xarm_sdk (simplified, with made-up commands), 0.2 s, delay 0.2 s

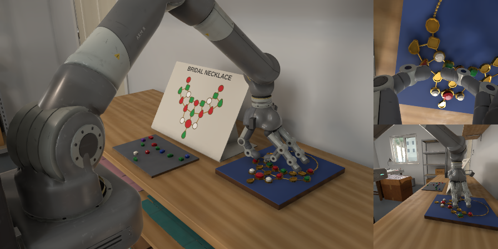R 681 54 838, 2 -6 -100, 17 -98 6, 15, tips 0 -20 160, 30 124 157, 0 18 160, -30 124 157. Camera -101 -518 1324, 60 72 -36, 76 -65 -3
arm.set_servo_cartesian([681.1, 53.5, 838.2, 176.6, -0.3, 10.1])
arm.set_gripper_position(86)
arm.move_thumb(0.0, -20.4, 160.2)
arm.move_index(30.3, 124.4, 157.1)
arm.move_middle(0.0, 18.2, 160.1)
arm.move_ring(-30.3, 124.2, 156.9)

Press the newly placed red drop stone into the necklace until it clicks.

arm.set_servo_cartesian([630.6, 87.0, 844.9, 175.9, -0.1, 5.8])
arm.set_gripper_position(102)
arm.move_thumb(0.0, -22.0, 160.0)
arm.move_index(30.3, 124.8, 156.6)
arm.move_middle(0.0, 18.6, 160.2)
arm.move_ring(-30.3, 124.2, 157.1)
